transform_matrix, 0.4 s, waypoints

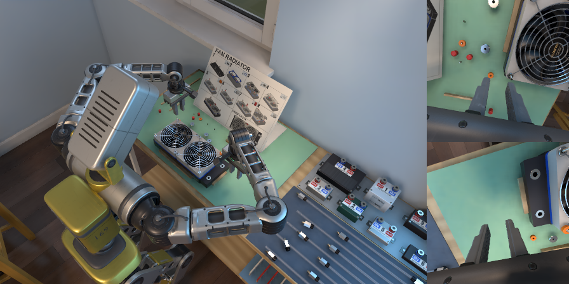R 425 -191 887, -1 0 -100, 7 100 0, 27. L 507 195 898, -1 0 -100, -100 5 1, 27. Base. Camera -138 -571 1938, 46 41 -79, 66 -75 0
right matrix: -0.997 0.074 -0.006 0.425 0.074 0.997 -0.003 -0.191 0.006 -0.004 -1.000 0.887; gripper: 0.027
left matrix: -0.047 -0.999 -0.008 0.507 -0.999 0.047 -0.003 0.195 0.003 0.008 -1.000 0.898; gripper: 0.027
base: 0.000 0.000 0.000

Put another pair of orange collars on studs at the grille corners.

right matrix: -0.999 0.042 -0.002 0.525 0.042 0.999 0.004 -0.123 0.002 0.004 -1.000 0.839
left matrix: -0.039 -0.999 -0.004 0.594 -0.999 0.039 0.002 0.154 -0.001 0.004 -1.000 0.839
